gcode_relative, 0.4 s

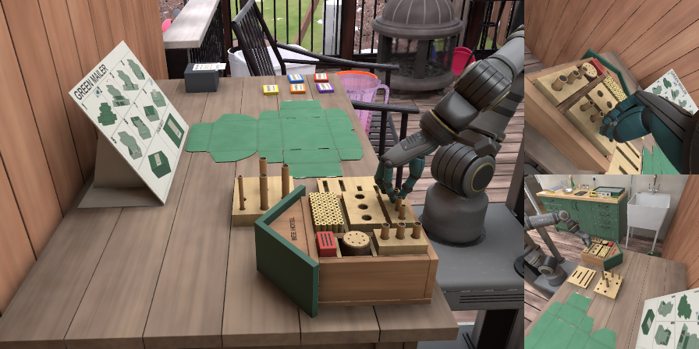R 260 205 967, 2 -7 -100, 100 0 2, 3, tips 13 32 105, 18 46 105, 3 48 105. Base. Camera 483 894 1400, 1 -87 -49, -100 1 -3

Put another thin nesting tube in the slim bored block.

G91 G1 X0.7 Y-0.1 Z-0.4 A0.0 B0.0 C0.0 S12.0
M100 (thumb) -0.1 -5.8 0.0
M100 (index) 0.0 5.8 0.0
M100 (middle) -0.1 5.8 0.5
